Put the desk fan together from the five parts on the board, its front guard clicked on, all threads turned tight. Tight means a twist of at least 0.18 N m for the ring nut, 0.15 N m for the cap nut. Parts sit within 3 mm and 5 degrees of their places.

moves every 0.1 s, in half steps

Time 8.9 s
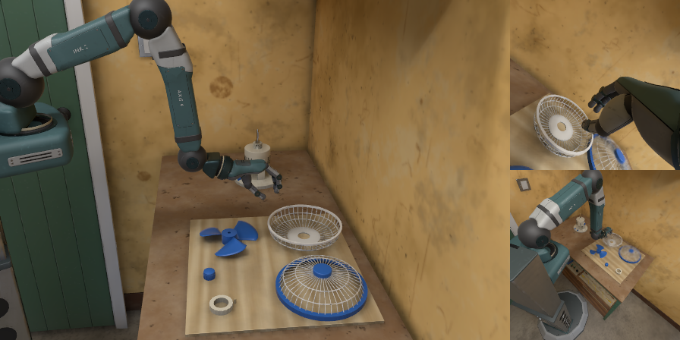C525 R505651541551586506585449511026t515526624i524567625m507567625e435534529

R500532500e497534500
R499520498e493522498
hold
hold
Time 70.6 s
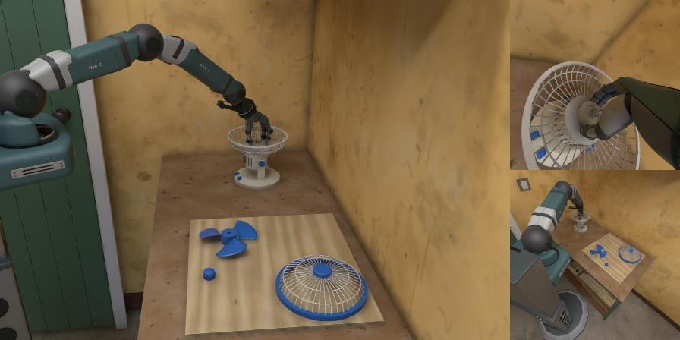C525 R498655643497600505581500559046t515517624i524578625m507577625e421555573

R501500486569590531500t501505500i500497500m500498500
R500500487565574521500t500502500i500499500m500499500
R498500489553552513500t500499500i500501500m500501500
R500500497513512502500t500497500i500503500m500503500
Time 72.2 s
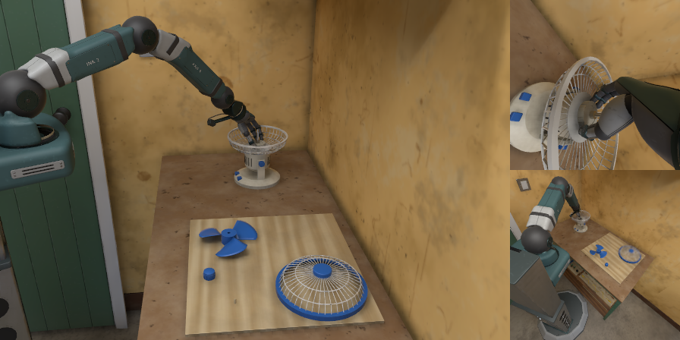C525 R497654644541590488531499595048t515515624i524579625m507579625e418551574

R514502498533582564500t501510499i500495500m500496500
R512502495544594560500m500496500
R509502492551596551500i499495499
R507502489561596540500t502507499i499497499m500498499
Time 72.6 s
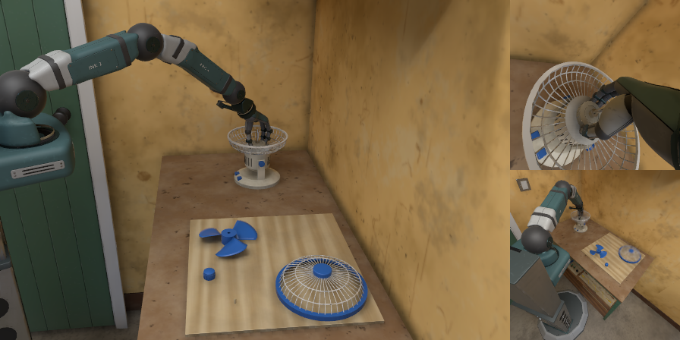C525 R497654643497600505581499559046t515516624i524577626m507577625e421555573

R504502486567590532500t501504500i499498500m500499500
R501500486565574521500t500501500i500499500
R500500487556554513500t500499500i500501500m500501500
R498500491534530505500t500497500i500503500m500503500
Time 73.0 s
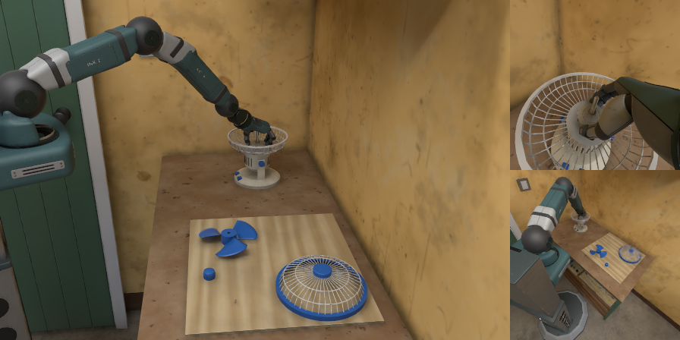C525 R498654643496586550600500509048t515515624i524578626m507578625e422550570

R499500496513512502500t500497500i500503500m500503500
hold
hold
R501500504479482497500
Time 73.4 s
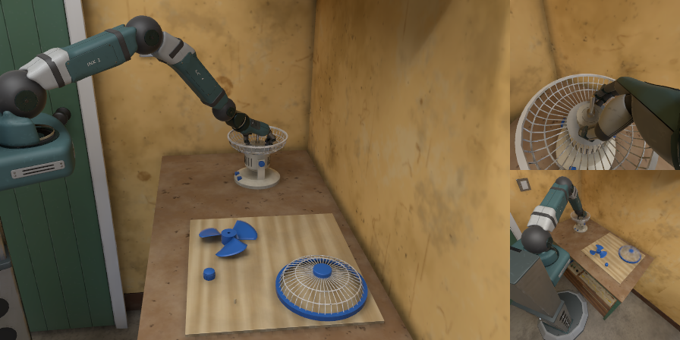C525 R498654643497583555600500504053t515513624i524581626m507581625e422550570

R502498509457462492500
R500500513439436484500
R499500514432418476500
R498500513436408465500
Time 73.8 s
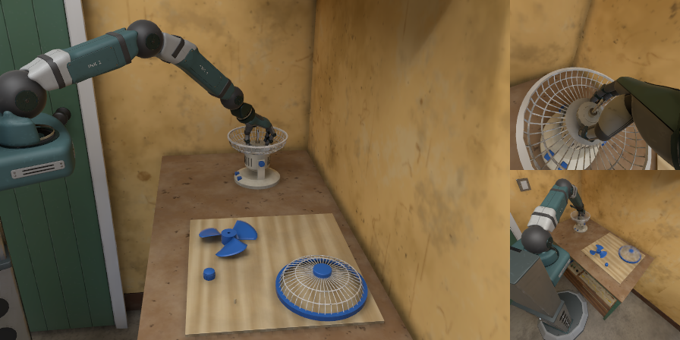C525 R498655643492597524593499536053t515513624i524581626m507581625e422554572

R493500511444404456500
R488500508450404445500
R485498505459408437500t500504500i500496500m499496500
R486498499471424438500t501505500i499498500m499498500
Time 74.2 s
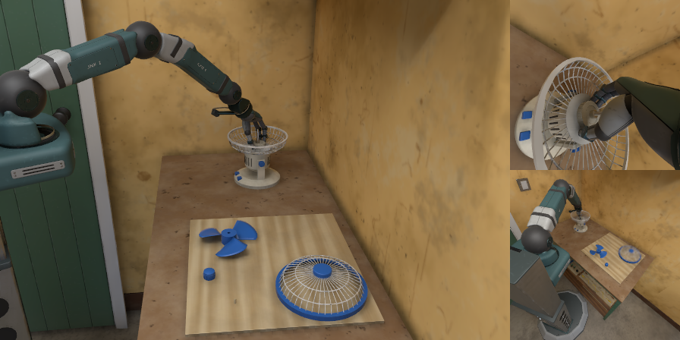C525 R497654644529595487543499590052t515513625i524581626m507580625e419553574

R489500499481448450500t501509499i499496499m500497499
R499500498495488488500t501509499m500497499
R507500502508528528500t500509499i500496500m500495499
R511500501523562554500i500496500m500494499
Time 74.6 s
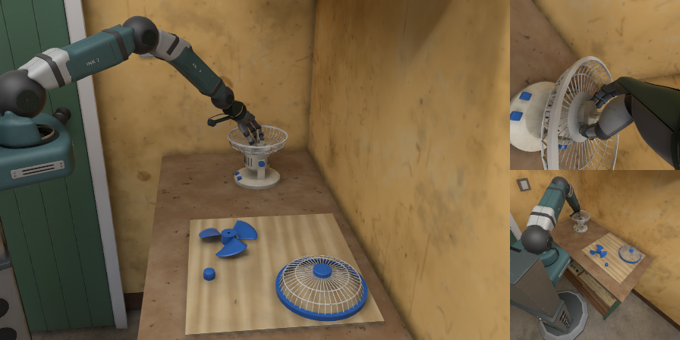C525 R497654643546588488526499596047t516517624i523578625m506579625e418551574

R514502498533582564500t500509499
R513502494544594560500t500508499m500496500
R509502492551596551500t501507499i500498500m500497500
R507502489562596542500t502506499i500499500m500498500
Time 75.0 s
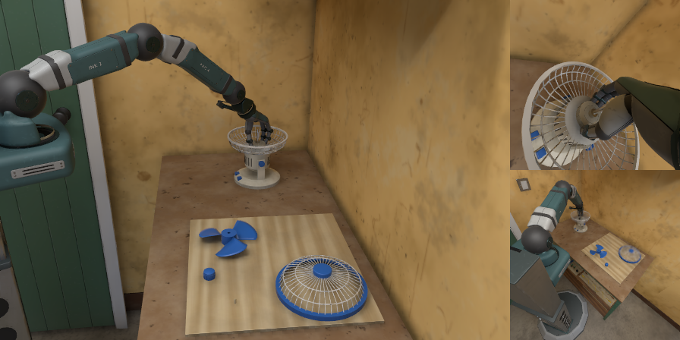C525 R497654643497600505581499559046t514516624i524577625m506578625e421555573

R502502487567592532500t502504500m500499500
R500500487566576522500t501501500i500499500
R499500490553552513500t500499500i500501500m500501500
R500500497513512502500t500497500i500503500m500503500
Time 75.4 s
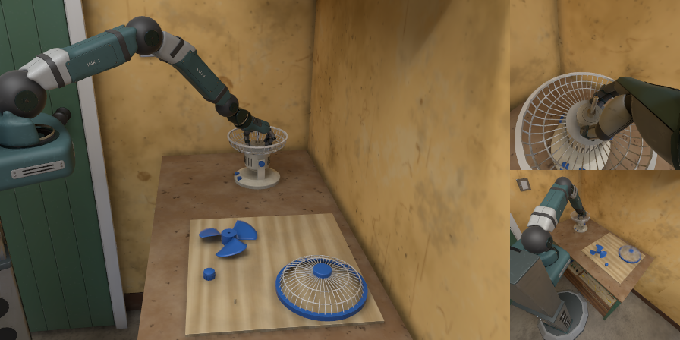C525 R498654643495587550600500510048t513515624i524578625m506578625e422550570

R502500506472474495500m500503500
R502500511442440484500
R499500514431418475500t501499500i500501500
R495500512435408464500i500501500
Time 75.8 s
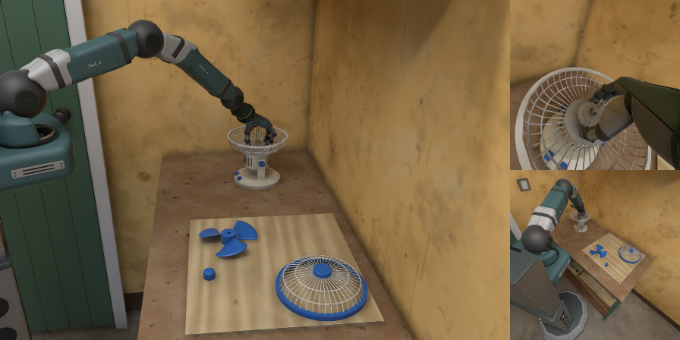C525 R498655643492598518590499543053t513513624i524580625m506581625e422554572

R492500509444404456500t501499500
R488500508452404447500
R485498505458408439500t501504500i500497500m500496500
R487498500469424439500t501505500i500498500m500499500
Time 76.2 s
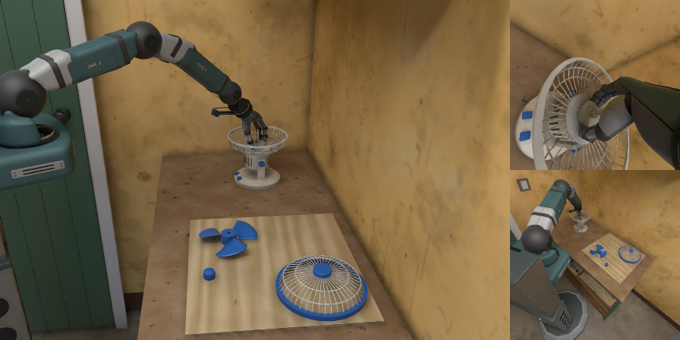C525 R497654644528595487543499590052t514513624i524581625m506580625e419553574

R489500499481448450500t501509500i499496500m500497500
R499502498497488487500t501510499i499495499m500496499
R506500500509528526500
R513500500523562554500i500494500m500496500
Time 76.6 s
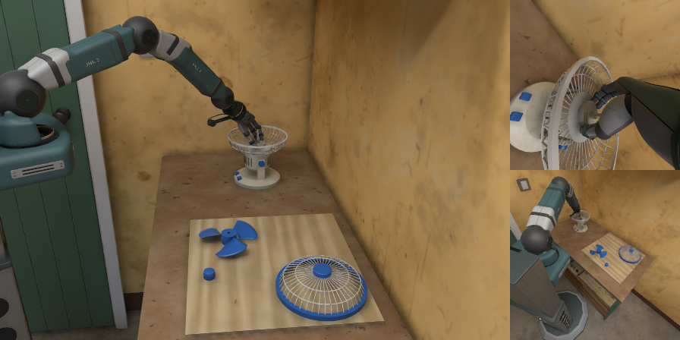C525 R497654644541590488531499595045t514517624i523578625m506577624e418551574

R514502498533582564500m500497500
R513502494544594560500t501507499i500495500m500498500
R511504491551596551500t501506500i500496500
R505502488562596542500t501505500i500497500m500498500
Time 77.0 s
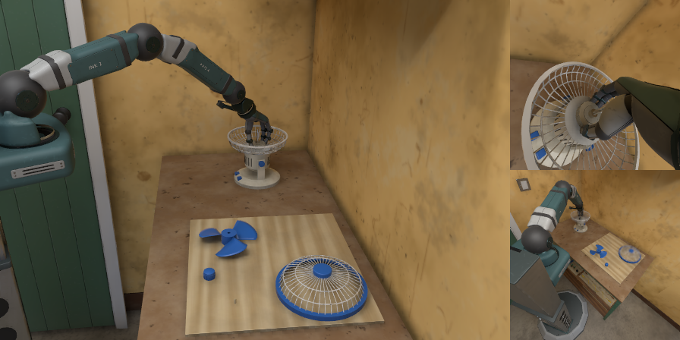C525 R498654643498600505581499559046t514517624i524578626m506578625e421555573

R501502486567592532500t501503500i500498500m500499500
R500502487565574523500t500501500i500499500
R499502490552550511500t500499500i500501500m500501500
R500500497513512502500t500497500i500503500m500503500
